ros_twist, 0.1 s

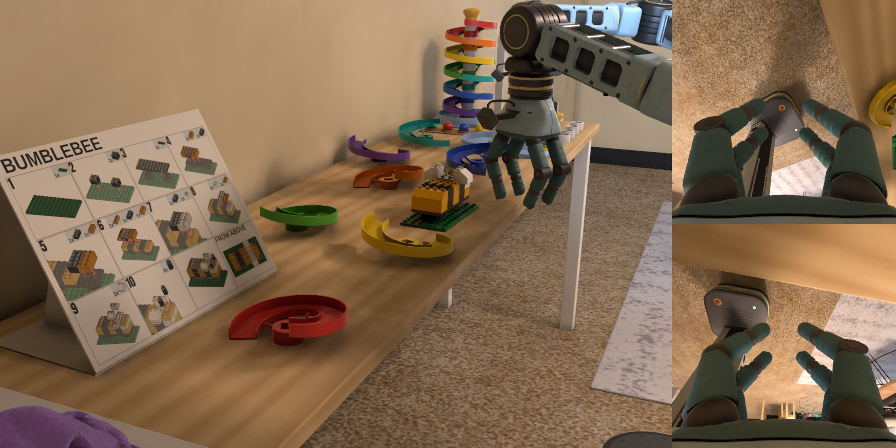R 429 -268 173, -19 -5 -98, 19 -98 1, 27, tips 19 -22 131, 19 22 131, -19 22 131, -19 -22 131. L 307 390 190, -1 -1 -100, 87 -50 0, 37, tips 18 27 131, 19 -27 131, -19 -26 131, -19 26 131. Base. Camera 54 1506 492, 42 -86 -30, -90 -44 0

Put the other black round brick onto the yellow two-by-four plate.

right_twist: {linear: {x: -0.162, y: -0.201, z: -0.031}, angular: {x: 0.03, y: 0.16, z: -1.23}}
right_gripper: {position: 0.028}
right_thumb: {thumb_x: 0.000, thumb_y: 0.000, thumb_z: 0.000}
right_index: {index_x: 0.000, index_y: 0.000, index_z: 0.000}
right_middle: {middle_x: 0.000, middle_y: 0.000, middle_z: 0.000}
right_ring: {ring_x: 0.000, ring_y: 0.000, ring_z: 0.000}
left_twist: {linear: {x: -0.001, y: -0.003, z: 0.002}, angular: {x: 0.00, y: 0.00, z: 0.00}}
left_gripper: {position: 0.037}
left_thumb: {thumb_x: 0.000, thumb_y: 0.000, thumb_z: 0.000}
left_index: {index_x: 0.000, index_y: 0.000, index_z: 0.000}
left_middle: {middle_x: 0.000, middle_y: 0.000, middle_z: 0.000}
left_ring: {ring_x: 0.000, ring_y: 0.000, ring_z: 0.000}
cmd_vel: {linear: {x: 0.000, y: 0.000}, angular: {z: 0.00}}
